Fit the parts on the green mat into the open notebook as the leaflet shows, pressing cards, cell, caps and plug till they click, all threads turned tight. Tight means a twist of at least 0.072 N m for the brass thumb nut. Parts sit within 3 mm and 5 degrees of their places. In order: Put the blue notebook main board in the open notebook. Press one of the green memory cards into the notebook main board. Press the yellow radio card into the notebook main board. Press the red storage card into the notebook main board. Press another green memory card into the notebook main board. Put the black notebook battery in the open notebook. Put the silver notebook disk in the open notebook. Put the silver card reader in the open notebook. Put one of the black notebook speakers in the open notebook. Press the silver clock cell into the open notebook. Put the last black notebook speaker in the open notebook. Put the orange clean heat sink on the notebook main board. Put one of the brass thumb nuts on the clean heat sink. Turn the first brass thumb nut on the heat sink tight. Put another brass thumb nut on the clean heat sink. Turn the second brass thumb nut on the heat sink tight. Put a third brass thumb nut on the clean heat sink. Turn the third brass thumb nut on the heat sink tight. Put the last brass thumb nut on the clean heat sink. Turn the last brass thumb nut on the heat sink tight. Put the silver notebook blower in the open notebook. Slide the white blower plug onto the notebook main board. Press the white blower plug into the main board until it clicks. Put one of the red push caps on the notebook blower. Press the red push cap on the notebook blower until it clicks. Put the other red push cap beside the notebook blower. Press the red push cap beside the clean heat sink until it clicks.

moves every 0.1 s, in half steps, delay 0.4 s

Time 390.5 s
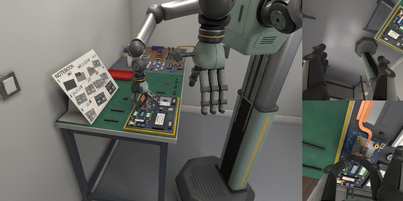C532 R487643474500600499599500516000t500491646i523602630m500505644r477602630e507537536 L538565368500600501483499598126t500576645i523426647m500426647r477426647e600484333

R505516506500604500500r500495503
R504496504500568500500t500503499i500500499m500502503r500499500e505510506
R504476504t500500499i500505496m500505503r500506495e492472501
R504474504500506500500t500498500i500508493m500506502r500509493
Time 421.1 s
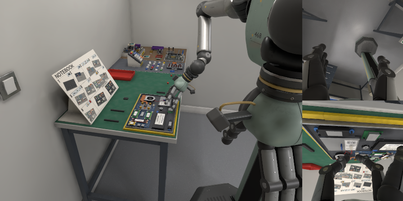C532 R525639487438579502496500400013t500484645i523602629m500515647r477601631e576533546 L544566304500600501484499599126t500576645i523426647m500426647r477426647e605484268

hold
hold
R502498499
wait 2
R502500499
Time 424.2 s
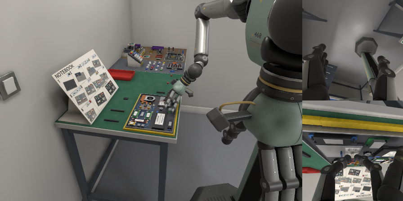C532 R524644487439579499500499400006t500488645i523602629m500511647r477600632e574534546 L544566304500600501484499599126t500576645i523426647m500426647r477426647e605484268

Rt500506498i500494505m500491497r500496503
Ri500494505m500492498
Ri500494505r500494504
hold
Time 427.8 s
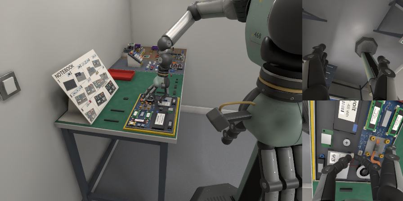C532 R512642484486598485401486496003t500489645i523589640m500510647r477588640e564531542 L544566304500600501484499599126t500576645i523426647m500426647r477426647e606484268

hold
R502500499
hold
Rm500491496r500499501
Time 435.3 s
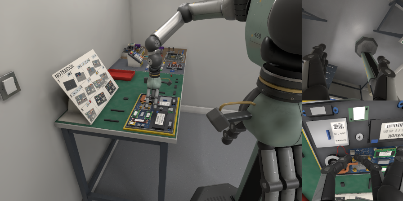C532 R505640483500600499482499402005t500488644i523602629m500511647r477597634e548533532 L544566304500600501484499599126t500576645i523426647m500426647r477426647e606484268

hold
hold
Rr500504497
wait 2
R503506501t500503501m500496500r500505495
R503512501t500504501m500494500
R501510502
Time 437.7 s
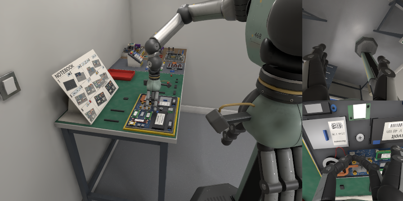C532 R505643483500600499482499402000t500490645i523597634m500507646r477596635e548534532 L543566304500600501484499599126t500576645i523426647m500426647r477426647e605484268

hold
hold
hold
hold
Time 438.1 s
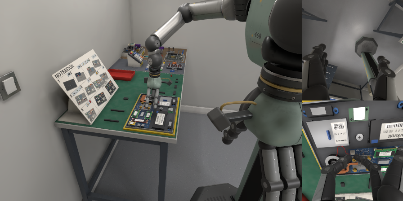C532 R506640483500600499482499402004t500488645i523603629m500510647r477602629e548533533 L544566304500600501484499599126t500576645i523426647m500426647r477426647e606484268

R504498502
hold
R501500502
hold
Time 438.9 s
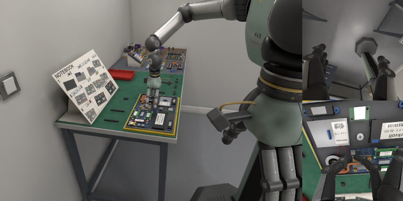C532 R505640483500600499482499402004t500488645i523603629m500510647r477603629e548533533 L544566304500600501484499599126t500576645i523426647m500426647r477426647e606484268

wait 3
R503476501
R504454507500498500500t500498500m500502500
R513460537500488500500t500495500m500505500
R525480569500476500500t500492500m500508500
R532490588500470500500
R533496594500468500500
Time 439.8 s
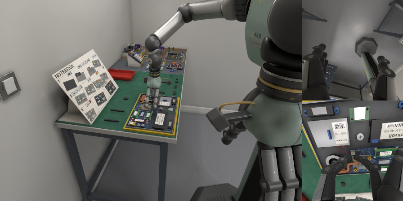C532 R505637484500600499482499402005t500488645i523603629m500510647r477603629e549531534 L543566304500600501484499599126t500576645i523426647m500426647r477426647e606484268

R532500600500468500500
R530500596500468500500
R531498595500468500500
R533498594500468500500
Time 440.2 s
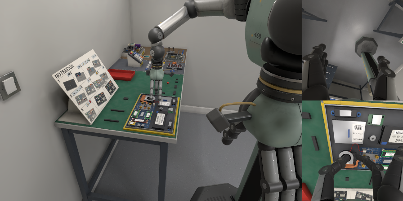C532 R510633499500600499500499400018t500481645i523603629m500517647r477603629e562526543 L544566304500600501484499599126t500576645i523426647m500426647r477426647e606484268

R533498594500468500500
R533498594501466502500
R532498597501466502500
R533498599502468499500
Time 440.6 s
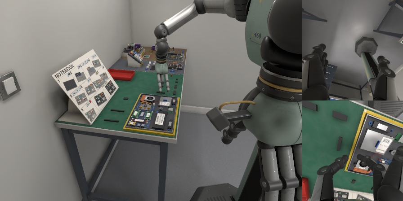C532 R517633521500600499525499403021t500480645i523603629m500518647r477603629e576522548 L544566304500600501484499599126t500576645i523426647m500426647r477426647e606484268

R532498597500468500500
R532498593500466500500
R533498594501466502500e518498503
R531496595501468502500e513502502
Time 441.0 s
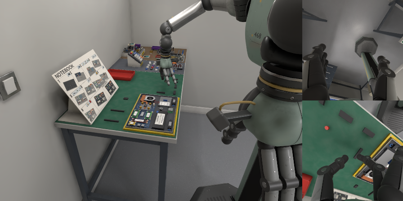C532 R524633542500600499548499412021t500480645i523603629m500518647r477603629e585518550 L544566305500600501484499599126t500576645i523426647m500426647r477426647e605484268

R531496595500468500500e502502499
R533498594500466500500e495504499
R533500594503466501500
R530500589503470501500
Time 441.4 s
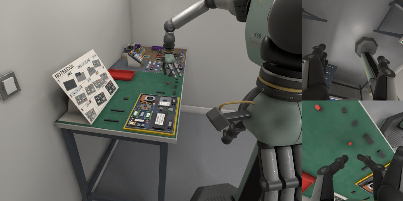C532 R530633563500600499568499427021t500480645i523603629m500518647r477603629e590517551 L544566305500600501484499599126t500576645i523426647m500426647r477426647e605484268

R524510572500474500500
R519524551500480500500
R512536528503488501500
R507542512
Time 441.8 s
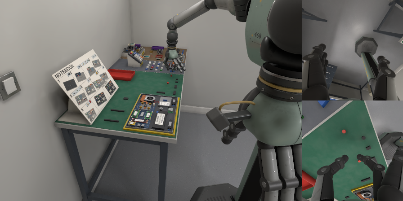C532 R537633585500600499584499446021t500480645i523603629m500518647r477603629e587518551 L544566305500600501484499599126t500576645i523426647m500426647r477426647e605484268

R504544502
R502538499
R502522499
hold
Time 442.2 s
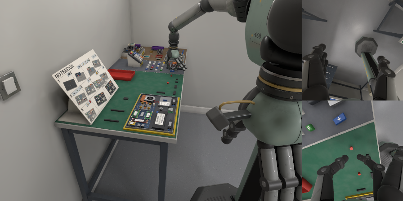C532 R540640595500600499591499458021t500480645i523603629m500518647r477603629e581523549 L543565305500600501484499599126t500576645i523426647m500426647r477426647e605484268

R502498499500500500500
hold
hold
hold
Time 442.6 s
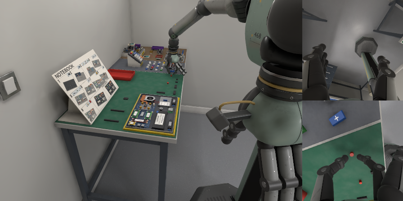C532 R540647595500600499590499457021t500480645i523603629m500518647r477603629e578526548 L543566305500600501484499599126t500576645i523426647m500426647r477426647e605484268

hold
R502496496
hold
hold
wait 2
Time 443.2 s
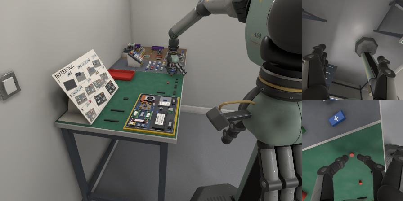C532 R540647595501600499590499457021t500480645i523603629m500518647r477603629e577526548 L543566305500600501484499599126t500576645i523426647m500426647r477426647e605484268

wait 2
R500508500
R498518501501502502500
R499518498
R502512499
hold
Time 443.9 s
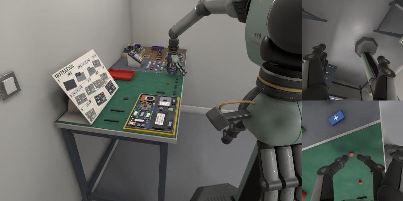C532 R540647595500600499590499457021t500480645i523603629m500518647r477603629e577526548 L544566305500600501484499599126t500576645i523426647m500426647r477426647e605484268

hold
Rt500502500m500498500
Rt500505500m500494500
hold
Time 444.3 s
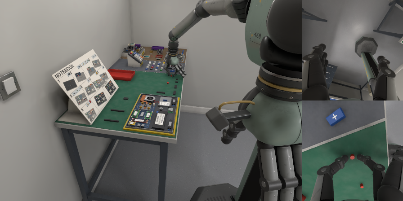C532 R540651595500600499590500456021t500480645i523603629m500518647r477603629e575529547 L543566305500600501484499599126t500576645i523426647m500426647r477426647e605484268

Rt500505500m500494500
Rt500505500m500494500
Rt500505500m500494500
Rt500501499m500497498
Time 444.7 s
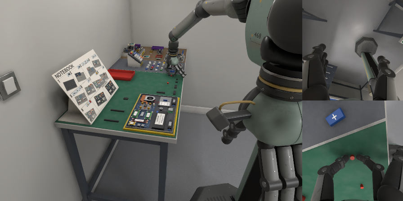C532 R540651595500600499590500456014t500483645i523603629m500514647r477603629e575528547 L544566305500600501484499599126t500576645i523426647m500426647r477426647e605484268

Rt500504498i500498502m500492496r500498502
Ri500494505m500491495r500494505
Rt500506498i500493506r500492506
Ri500493506m500492497r500493506
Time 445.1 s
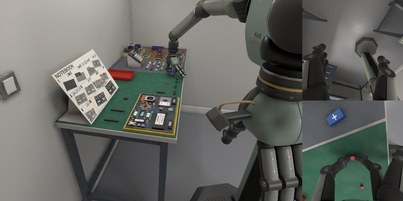C532 R540651595500600499590500456008t500486645i523603629m500512648r477603629e576528547 L544566305500600501484499599126t500576645i523426647m500426647r477426647e605484268

Ri500494505r500494505
Ri500495504r500493505
R503496498r500496503
R502486499
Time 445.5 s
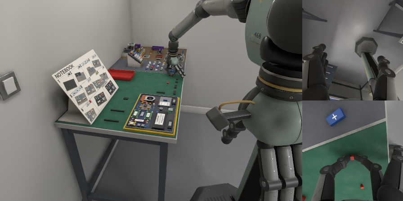C532 R540651595500600499590500456007t500486645i523597634m500511646r477596635e575529547 L543566305500600501484499599126t500576645i523426647m500426647r477426647e605484268

R501474497r500499501
R502456496r500500499
R502442492
R492446467
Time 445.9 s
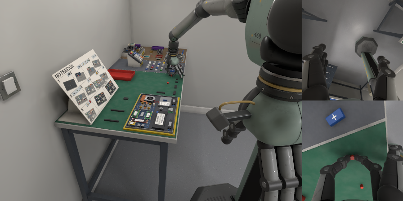C532 R540650595500600500590500457007t500486645i523592638m500511647r477591639e576528547 L543566305500600501484499599126t500576645i523426647m500426647r477426647e605484268

R482458439
R474476418
R469492409499502498500
R465498402
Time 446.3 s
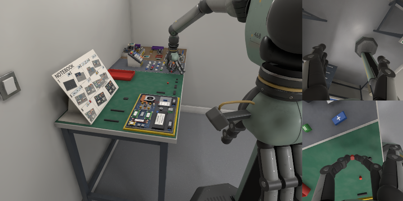C532 R539640592500600500590500456007t500486645i523592638m500511647r477587641e583521550 L544565305500600501484499599126t500576645i523426647m500426647r477426647e605484268

R466498401500502500500
R468498403
R468498403
R468498403498502501500
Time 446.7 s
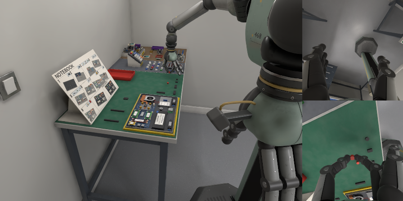C532 R532637573500600500590500456007t500486645i523592638m500511647r477586642e586518550 L544566305500600501484499599126t500576645i523426647m500426647r477426647e605484268

R466500401
R465500402
R466498401500502500500
R466498401
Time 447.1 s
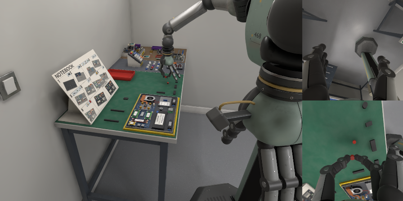C532 R524637552500600500589500455007t500486645i523592638m500511647r477586642e584519550 L544566305500600501484499599126t500576645i523426647m500426647r477426647e605484268

R466498401e444516485
R468498403
R466496404500502500500
R470500404
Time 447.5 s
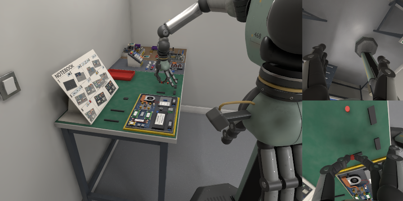C532 R516637530500600500589500454007t500486645i523592638m500511647r477586642e576522548 L543566305500600501484499599126t500576645i523426647m500426647r477426647e605484268

R469500405
R468502407500502500500
R472504419
R484516446
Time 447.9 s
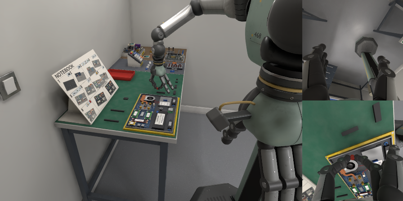C532 R509636509500600500588500453007t500486645i523592638m500511647r477586642e563526543 L543566304500600501484499599126t500576645i523426647m500426647r477426647e605484268

R494528474
R499520491
hold
hold
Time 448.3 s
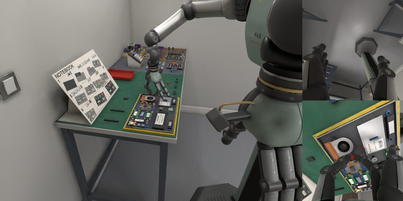C532 R503638492500600500588500452007t500486645i523592638m500511647r477586642e551531535 L543566304500600501484499599126t500576645i523426647m500426647r477426647e606484268

hold
hold
hold
hold
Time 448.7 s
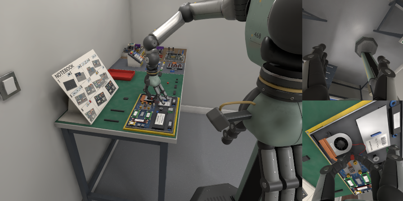C532 R503641491500600500588500452007t500486645i523592638m500511647r477586642e550532534 L544566304500600501484499599126t500576645i523426647m500426647r477426647e606484268

hold
hold
R503500501
hold
hold
R503498501
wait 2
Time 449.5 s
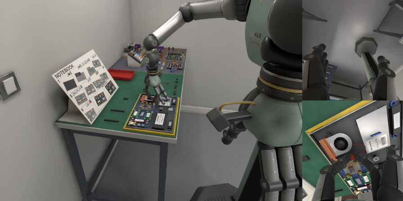C532 R503641491500600500588500452007t500486645i523592638m500511647r477586642e550532534 L544566304500600501484499599126t500576645i523426647m500426647r477426647e606484268

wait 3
R501504502
R501510502
R503512501e492498495
R503508501498500501500
R500506500
R503506501
hold
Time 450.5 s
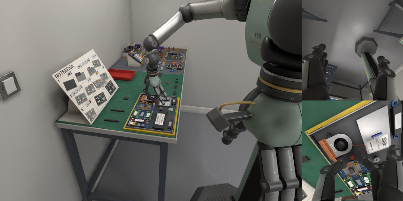C532 R503643491500600500588500452007t500486645i523592638m500511647r477586642e549532534 L544566304500600501484499599126t500576645i523426647m500426647r477426647e606484268

hold
hold
hold
hold
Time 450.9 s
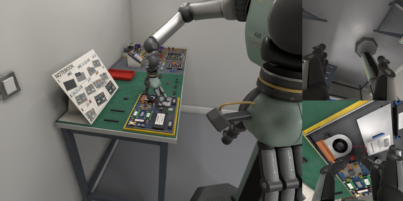C532 R503645491500600499588500452007t500486645i523592638m500511646r477586642e549533534 L544566304500600501484499599126t500576645i523426647m500426647r477426647e606484268

Rt500503499m500496499r500503498
Rt500499500m500499500r500501500
Rm500501500
Rt500499500
Rt500499500m500501500
Rt500499500i500501500m500502500
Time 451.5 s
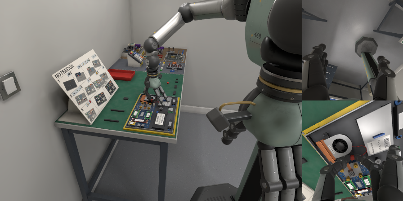C532 R503645491500600499588500452008t500486645i523592638m500511647r477586642e549532534 L544566304500600501484499599126t500576645i523426647m500426647r477426647e606484268

Rt500497500m500503500
Rr500499500
Rt500499500i500505496m500502500r500507495
Rr500511492
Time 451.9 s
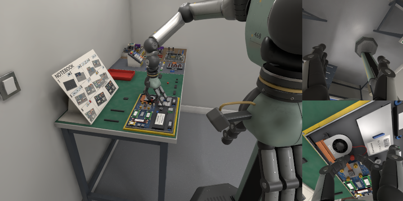C532 R503645491500600499588500452011t500484645i523592638m500513647r477587641e549533534 L544566304500600501484499599126t500576645i523426647m500426647r477426647e606484268

R502494499i500504497r500513491
R502486499i500504497r500510492
R500480500t500504500i500509492m500496500r500507494
R500480500t500505500m500495500
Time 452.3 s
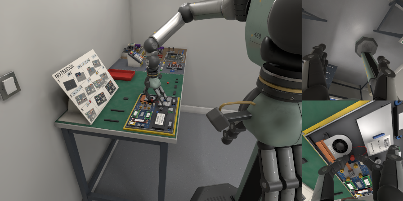C532 R503645491500600499588500452015t500482645i523593637m500515647r477591638e549533534 L544566304500600501484499599126t500576645i523426647m500426647r477426647e606484268

R500486500t500501500m500498500
Rt500504499i500504497m500494498r500498502
Rt500502500i500505495m500499500r500501500
Rt500502499i500504496m500496499r500499500
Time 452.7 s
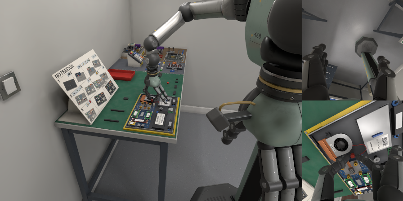C532 R502641491500600499588500452011t500484645i523597634m500513647r477602630e550531534 L544566304500600501484499599126t500576645i523426647m500426647r477426647e606484268

Rt500503499i500500499m500496499r500498502
Rt500502500i500502498m500498500r500501499
Rt500504501m500496501
Rt500503501m500497501
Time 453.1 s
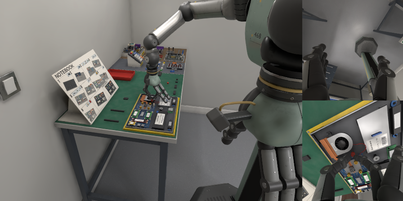C532 R502641491500600499588500452005t500487645i523601631m500510646r477602630e550531534 L544566304500600501484499599126t500576645i523426647m500426647r477426647e606484268

Rt500504500
R503500501t500501499m500498499
R503504501t500504498i500498502m500494497r500500499
R503510501i500496503r500498501
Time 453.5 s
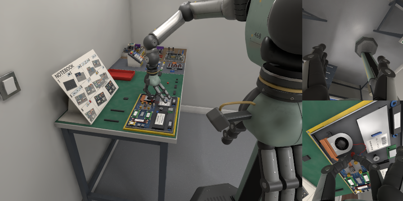C532 R502641491500600499588500452000t500490645i523602629m500506647r477600631e550531534 L544566304500600501484499599126t500576645i523426647m500426647r477426647e606484268

R502514499i500495504m500494498r500498502
R502518499i500495504r500499501
R500524500
R499528503i500497503
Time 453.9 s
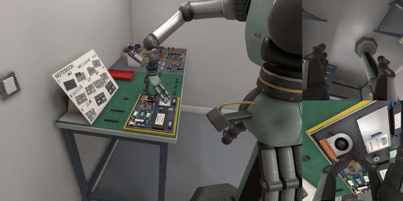C532 R502642491500600499588500452000t500491645i523601630m500505646r477598633e550531534 L544566304500600501484499599126t500576645i523426647m500426647r477426647e606484268

Ri500496503
R499524503t500504499
R499510503t500503499i500499500m500499501r500501499
R499494503t500499500i500506496m500503502r500504496
